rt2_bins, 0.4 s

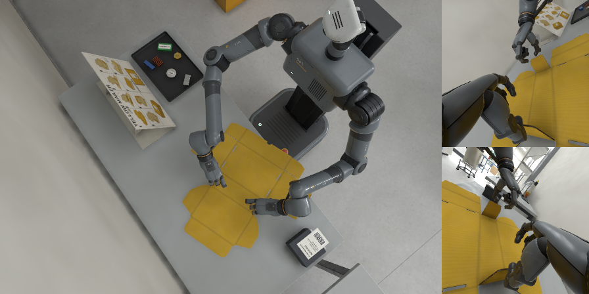R 629 42 92, 9 22 -97, 29 93 23, 27, tips 17 17 107, 27 76 109, 6 44 75, -13 40 67. L 574 238 96, 21 -13 -97, -74 62 -24, 27, tips 17 -16 108, 27 -76 109, 6 -44 74, -13 -40 67. Base. Camera 736 195 1511, -14 -17 -97, -77 64 0

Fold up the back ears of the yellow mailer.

0 124 121 131 108 118 166 183 128 128 128 128 128 128 128 128 128 128 128 128 121 131 131 150 130 88 183 128 128 128 128 128 128 128 128 128 128 128 128 128 128 128
